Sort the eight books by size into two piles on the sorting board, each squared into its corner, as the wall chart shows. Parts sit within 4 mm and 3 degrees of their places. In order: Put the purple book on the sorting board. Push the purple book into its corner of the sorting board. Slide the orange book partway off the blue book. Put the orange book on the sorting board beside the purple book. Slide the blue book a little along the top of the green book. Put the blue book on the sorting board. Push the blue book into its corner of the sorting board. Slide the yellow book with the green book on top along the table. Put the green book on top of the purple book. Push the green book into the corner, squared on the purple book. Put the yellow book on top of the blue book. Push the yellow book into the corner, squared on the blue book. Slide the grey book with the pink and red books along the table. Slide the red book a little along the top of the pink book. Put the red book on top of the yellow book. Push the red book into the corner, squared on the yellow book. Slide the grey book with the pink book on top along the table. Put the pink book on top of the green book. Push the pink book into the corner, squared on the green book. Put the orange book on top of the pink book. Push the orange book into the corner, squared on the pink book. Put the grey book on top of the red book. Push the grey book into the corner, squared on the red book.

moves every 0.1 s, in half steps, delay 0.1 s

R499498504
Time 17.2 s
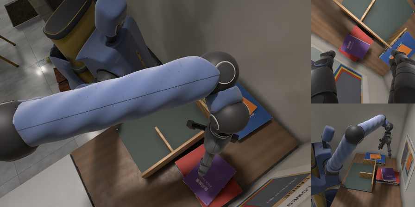C564 R530665287499600500539500592152t500408677i515590678m485590678e419585281

R499494504
R499484504e501490496
R499470504e502474494
R499456504e502462494
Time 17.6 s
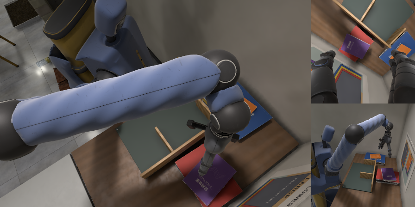C564 R530662288499600500539500592152t500408677i515590678m485590678e419582282

R498448501e500458500
R498446501e501458502
R499452504e502460501
R499456504e503462497
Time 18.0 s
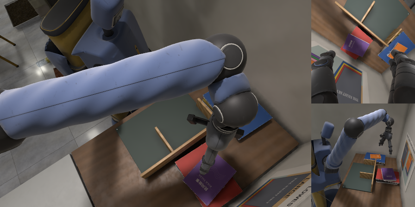C564 R530651287499600500539500592152t500408677i515590678m485590678e419573283

R499458504e501462496
R499456502e501462496
R499456504e501462496
R499458504e502464494
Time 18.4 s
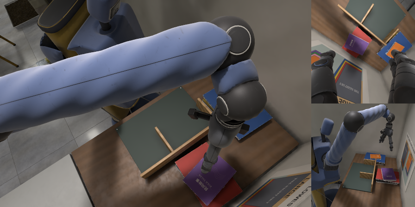C564 R530642287499600500539500592152t500408677i515590678m485590678e419564283

R499458504e502464494
R499458502e502462494
R499456504e501460496
R497458503e500462494
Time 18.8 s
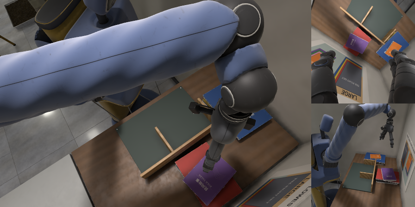C564 R530634287499600500539500592152t500408677i515590678m485590678e419555283

R497466503e501466488
R499478504e501478488
hold
hold
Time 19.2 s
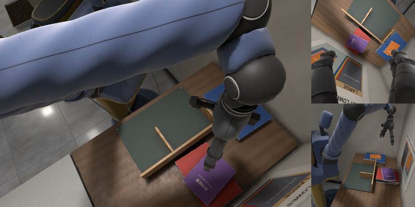C564 R530629288499600500539500592152t500408677i515590678m485590678e419550281

hold
hold
hold
B499501498
B494507490
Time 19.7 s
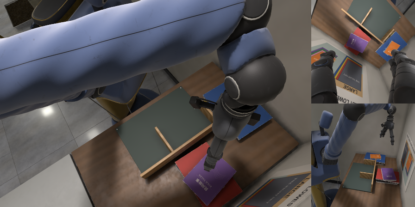C564 R530629287499600500539500592152t500408677i515590678m485590678e418550282

B487515477
B481524464
B475533452
B469540441
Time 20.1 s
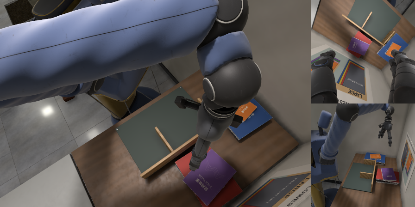C564 R515629289499600500547500588152t500408677i515590678m485590678e401549295

B465545433
R499498502 B463549428
B462551426
B462551425
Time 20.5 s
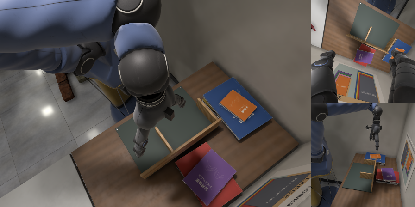C564 R481629297499600501564500577152t500408677i515590678m485590678e369549327

B463549428
B465545434
B469540441
B474533451
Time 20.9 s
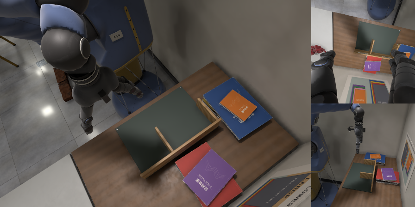C564 R449629312500600501578500562152t500408677i515590678m485590678e346550363

B480525463
B487516477
B495507490
hold
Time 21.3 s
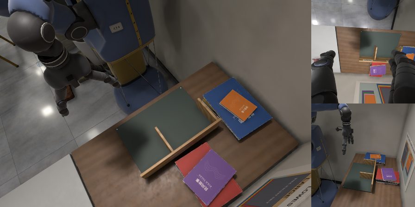C564 R435629321500600500584500554152t500408677i515590678m485590678e339550378

hold
hold
hold
hold
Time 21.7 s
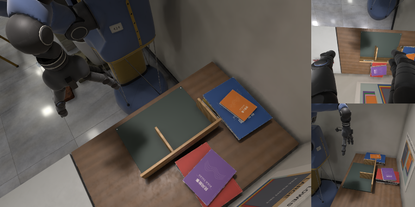C564 R435630320500600501584500554152t500408677i515590678m485590678e339550378

hold
hold
hold
R501496504
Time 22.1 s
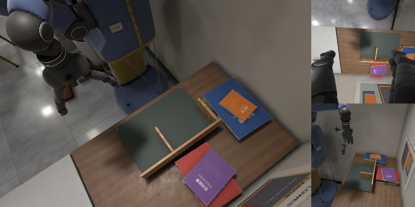C564 R435629321499600501584500554152t500408677i515590678m485590678e340550378

R498494506
R497496503
R496496501501500498500
R494496500
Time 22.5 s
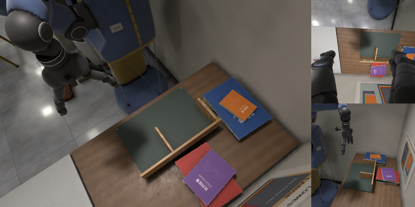C564 R434629321500600501584500554152t500408677i515590678m485590678e339550378

R490494499499498498500
R488492499499498496500
R486492498499498496500
R486494498499498496500e479506503
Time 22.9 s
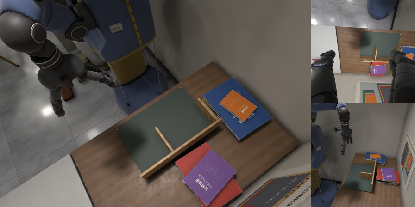C564 R432628320502600501583498555152t500408677i515590678m485590678e335551378

R484494498501498496500e476506504
R482492497502498494500e473510501
R481492495500496494500e468514502
R477492494500496494500e466514503
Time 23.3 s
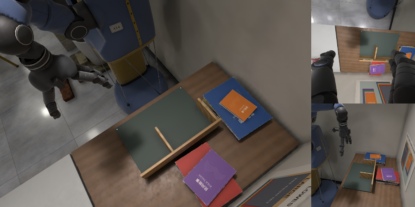C564 R428627318506600501582494557152t500408677i515590678m485590678e329553380

R476492496500496494500e464516503
R476492496500496492500e462518502
R474492495500496492500e460520504
R472492495500496492500e458520503
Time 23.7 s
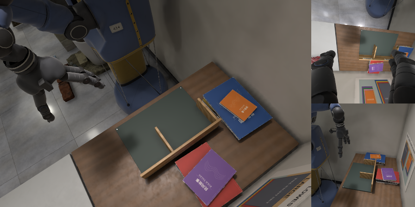C564 R424626317511599502580490559152t500408677i515590678m485590678e323555381

R471494492498496491500e456522503
R471494492499494489500e453524504
R469496494501494490500e453528504
R469496494499494489500e451530504
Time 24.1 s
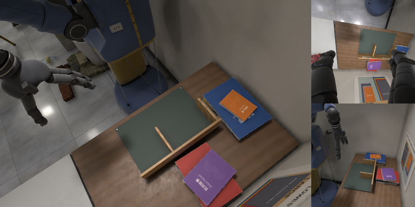C564 R417626315518598502577484562152t500408677i515590678m485590678e314559382

R469496494499494487500e451532504
R467496493499492487500e449534505
R467498493499492487500e450536503
R469500494497492487500e450538503
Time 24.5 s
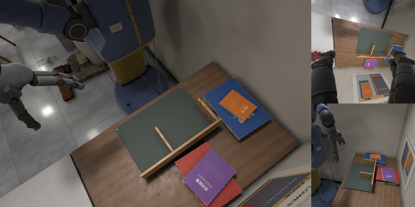C564 R410625313527596503572477566152t500408677i515590678m485590678e304565384

R469504494497492487500e448542503
R469504494498490485500e448546503
R469504494498490485500e448550501
R470506494498490485500e450552501
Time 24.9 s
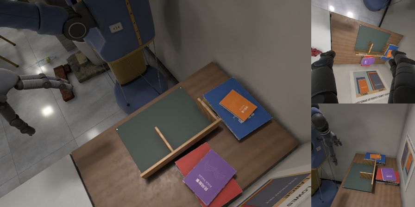C564 R403626310537593504564471571152t500408677i515590678m485590678e293574385

R472506495496490484500e450552501
R474508495496488482500e451556499
R476510496496488482500e453560498
R478514496496488482500e455564497
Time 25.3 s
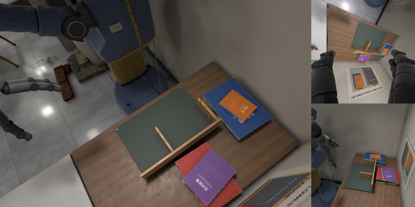C564 R397628309548587506554465576152t500408677i515590678m485590678e282585386

R483514495494486482500e456566495
R485514496494486482500e458568493
R486516496495486480500e461570492
R488518497495486480500e463574490
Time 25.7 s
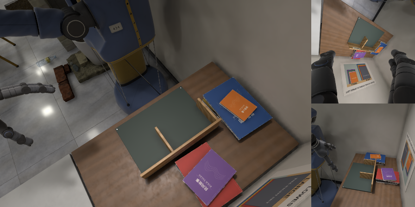C564 R393632307559580508541461583152t500408677i515590678m485590678e273598385

R491520496492486481500e466576489
R495522495492486481500e471578486
R498524493493486480500e473580485
R500526492493488480500e477582484
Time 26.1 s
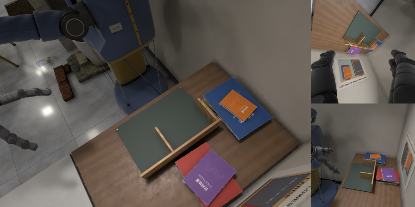C564 R391637305571570512524460589152t500408677i515590678m485590678e265618382

R503528490492488481500
R506532491494490484500
R511534490493490486500e492576475
R515536490493492486500e495572478
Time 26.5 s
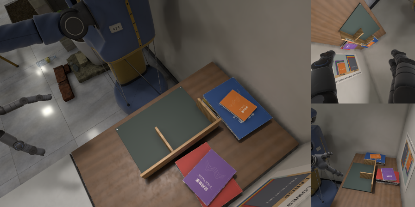C564 R392644303578560515511462592152t500408677i515590678m485590678e262635377

R520538489495492486500e500570475
R523540490495492488500e505568472
R530542489494492490500e513568466
R536542491494492490500e515566467
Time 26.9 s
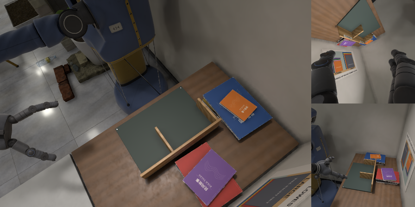C564 R396653300583553518501466594152t500408677i515590678m485590678e263650371

R539542494496490491500e517558467
R545538495494490490500e522554464
R552540497494490492500e522554462
R558538499494490492500e526548463
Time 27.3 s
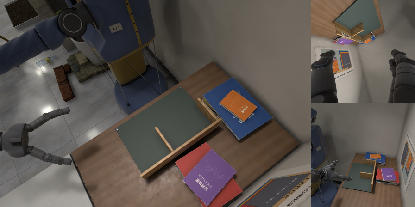C564 R405663298585548523492470595152t500408677i515590678m485590678e268664362

R564538502494488492500e531544461
R566538507493486494500e537540460
R572542511493486494500e539540461
R577542514493486496500e544536458
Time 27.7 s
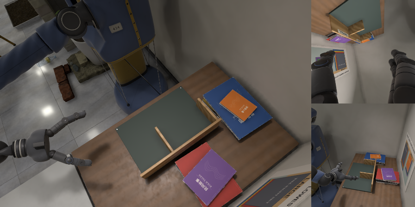C564 R419672298585545529481475595152t500408677i515590678m485590678e277673352

R582548519492486498500e547532454
R583550524492484498500e550526453
R584552528494484500500e556528453
R583548530496484501500e557522455
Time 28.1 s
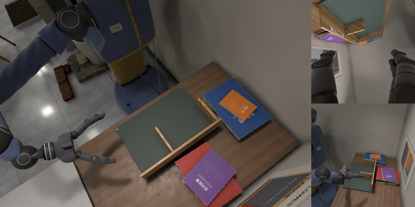C564 R437684302582545537469480593152t500408677i515590678m485590678e289680341

R583542530496484501500e559516456
R580530527496484501500e564510453
R578520527497486503500e566502455
R576514524499488502500e566498455
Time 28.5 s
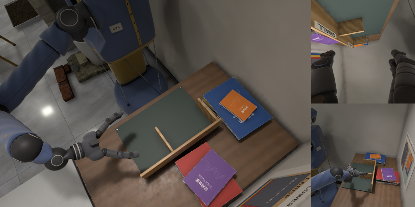C564 R454693308576546546458482589152t500408677i515590678m485590678e303682331

R573506521498488501500e565492459
R571502521498488501500e564486461
R571496523498488501500e563482465
R571494523497490503500e565478465
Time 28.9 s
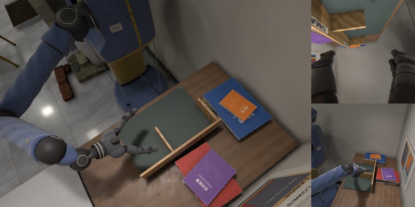C564 R470695312571547553449482584152t500408677i515590678m485590678e318680322

R569494522497490503500e564474469
R566492524495490503500e564472469
R566492524495490505500e567468472
R564492525494490507500e569462473
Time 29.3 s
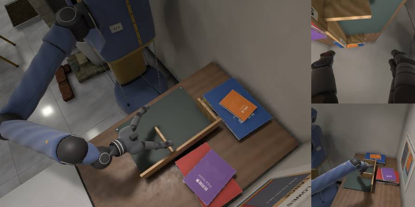C564 R483694316566550557444482581152t500408677i515590678m485590678e329675317

R560492524492490506500e566460478
R558492524492490506500e565456480
R556492523492490506500e565454482
R554490522492492506500e561452487
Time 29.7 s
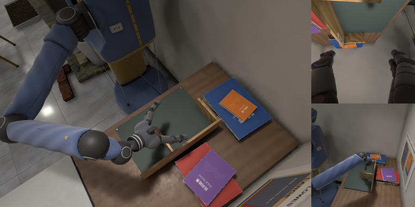C564 R498693321557556560437483576152t500408677i515590678m485590678e348663311

R550490521490492506500e560452491
R548490521490492508500e558446491
R546492520490494508500e557442496
R543492518490494508500e554446498
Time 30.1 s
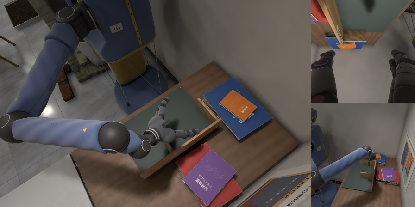C564 R508692325550562560433485573152t500408677i515590678m485590678e361651309

R539490516488494507500e553444502
R538490514487494509500e551440503
R534490513487496509500e552444505
R532490511487496509500e550446507
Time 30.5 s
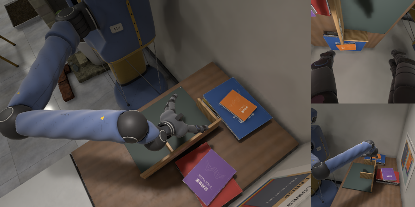C564 R517691327544570557430486571152t500408677i515590678m485590678e372639310

R529490510487496509500e549442511
R527490507487496509500e544440514
R526488505486496507500e543442516
R522488504486498507500e541444517
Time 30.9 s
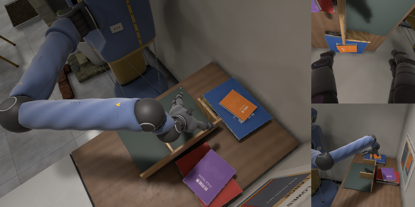C564 R523690328537577552429488569152t500408677i515590678m485590678e382626312

R518490501485498509500e539446518
R517492498485498509500e540446521
R513490497485500509500e536448522
R509490496487500509500e534452521
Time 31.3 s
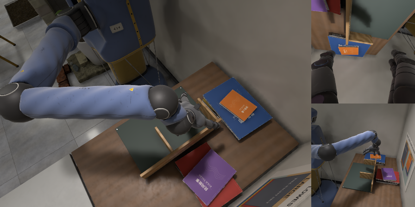C564 R526688327533583545428490569152t500408677i515590678m485590678e388617316

R506492493485500509500e531452523
R503496490485500509500e529452524
R499496489485500509500e527456524
R495496486485500510500e525458523
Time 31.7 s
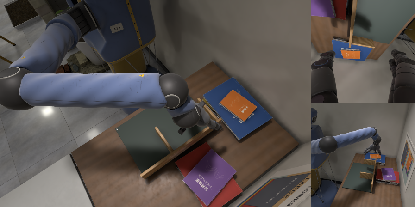C564 R527687325526589536429493570152t500408677i515590678m485590678e395604322

R491498485485500510500e525460523
R488498482485500510500e521462524
R484498481485502509500e519466524
R482498481487502509500e517466523
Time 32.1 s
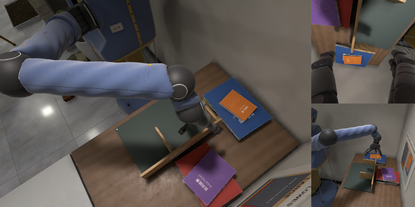C564 R524687320520594527429495570152t500408677i515590678m485590678e399595327

R480500480487502511500e517468521
R478500480487502511500e516472519
R478500482487500509500e513474520
R476498481487500509500e511476520
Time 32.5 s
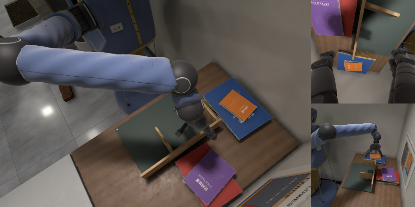C564 R520688315513597518430496572152t500408677i515590678m485590678e401588331

R476496479487502509500e512478518
R478496480490502508500e510480515
R478498482490502508500e510482515
R479496484490502508500e510484515
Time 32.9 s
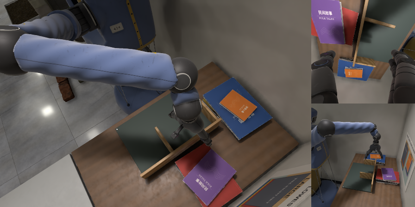C564 R514688310508599510431498573152t500408677i515590678m485590678e402583335

R481496487492502506500e509486513
R483496487492502506500
R484494490492502506500
R486494490
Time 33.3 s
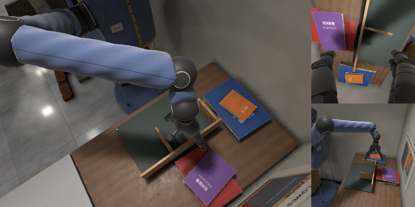C564 R510688306504600504432499574152t500408677i515590678m485590678e402580338

R487496493495500505500
R489496493
R494494498497500503500e507492506
R494494498498502501500e507494506
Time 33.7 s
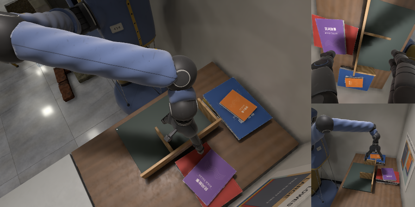C564 R507687304501600501433500574152t500408677i515590678m485590678e403578339

hold
hold
R499498502
hold
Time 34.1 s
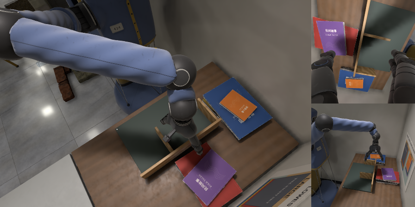C564 R507687303500600501433500574152t500408677i515590678m485590678e403577340

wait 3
R501496504
R500494506
hold
hold
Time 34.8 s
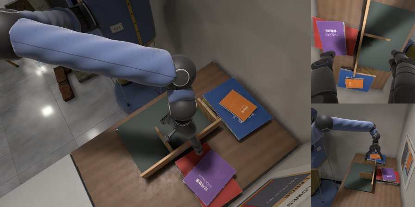C564 R507687304500600500433500574152t500408677i515590678m485590678e402577340

hold
Rt500498499i500502499m500502499
Rt500491495i500509495m500509495
Rt500481488i500519489m500519489
Rt500476482i500524484m500524484
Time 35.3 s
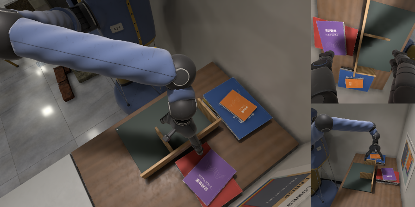C564 R507687304500600501433500574152t500403674i515595676m485595676e402577340

Rt500481484i500521486m500521486
hold
hold
hold
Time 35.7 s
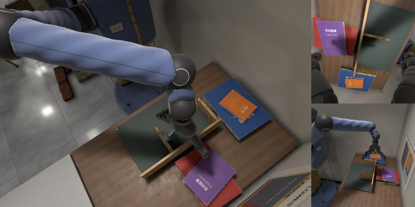C564 R507687304500600500433500574152t500381657i515618661m485618661e402577340

hold
R509506490t500508508i500491505m500491505
R522516471t500512511i500487508m500487508
R540534442499500502500t500512510
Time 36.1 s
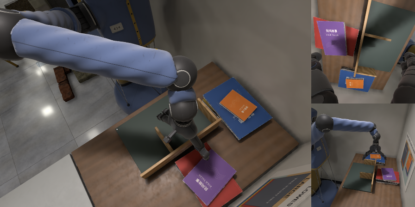C564 R508688302500600501433500574152t500384660i515615663m485615663e403578340

R554546419t500513510i500491507m500491507
R562556407t500513509i500487509m500487509
R565556403t500512507i500487508m500487508
R562554405496500499500t500512506i500485508m500485508e603588486
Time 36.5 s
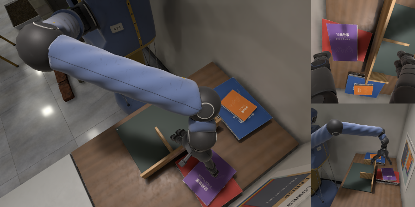C564 R521700281499600502433498574152t500402673i515598674m485598674e426592337

R556550413t500503501i500497501m500497501e600592491
R542538436t500508503i500494502m500494502
R527522462t500498500
R513506483t500499501
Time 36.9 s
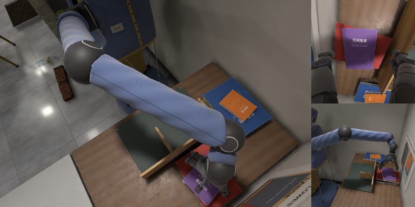C564 R530709266499600501433498574152t500410676i515590677m485590677e443606337

R503500495t500499500i500498501m500498501
Rt500509503i500492503m500492503
Rt500503500i500500501m500500501
R501498502i500501500m500501500
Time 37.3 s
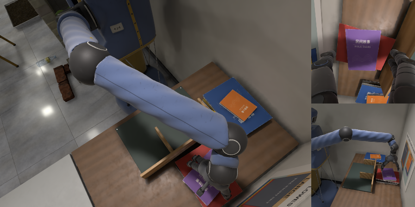C564 R531710265500600500433500574150t500413678i515585679m485585679e444606337

hold
R501500504t500500499
R506512508t500505502i500497501m500497501
R512530511500498500500t500502501i500499500m500499500
